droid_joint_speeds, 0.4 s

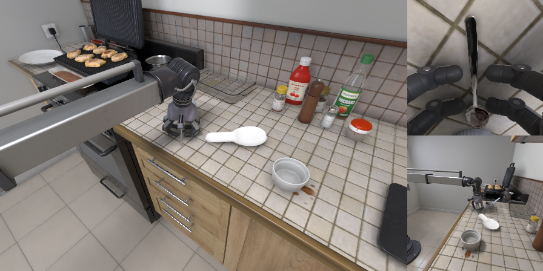R joints -1 276 289 12 -88 -135, 1102 67 4, 3 20 -98, -72 68 12, 20, tips 18 -18 131, 18 17 130, -18 18 130, -18 -18 131. Torso joints 829. Camera 762 -383 476, 54 53 -66, 69 -72 -2

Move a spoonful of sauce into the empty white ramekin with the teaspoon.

[0.00, 0.000, 0.000, 0.00, 0.00, 0.00, 0.84, 0.000, 0.000, 0.000, 0.000, 0.000, 0.000, 0.000, 0.000, 0.000, 0.000, 0.000, 0.000, 0.006]
